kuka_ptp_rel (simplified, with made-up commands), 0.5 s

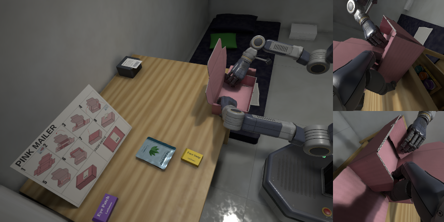R joints 21 28 -21 74 51 -77 -98, 563 -132 800, 44 6 -90, 2 100 7, 0, tips 19 42 122, 20 54 126, 5 50 124, -12 46 120, -27 47 109. L joints 2 29 6 69 52 -84 -111, 566 86 815, 45 -25 -86, 13 97 -22, 46, tips 15 -25 124, 21 -88 125, 4 -84 125, -12 -77 122, -28 -66 110. Torso joints 565. Base. Camera 473 750 1613, 34 -56 -76, -91 -38 -14

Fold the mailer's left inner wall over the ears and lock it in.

R: GRIP(0.1)
L: PTP_REL {A1 0.24, A2 0.02, A3 0.05, A4 0.09, A5 0.02, A6 -0.30, A7 -0.08}
L: GRIP(38.3)
L: SET_thumb({thumb_x -0.4, thumb_y -6.3, thumb_z 0.0})
L: SET_little({little_x 0.7, little_y -2.1, little_z 0.1})
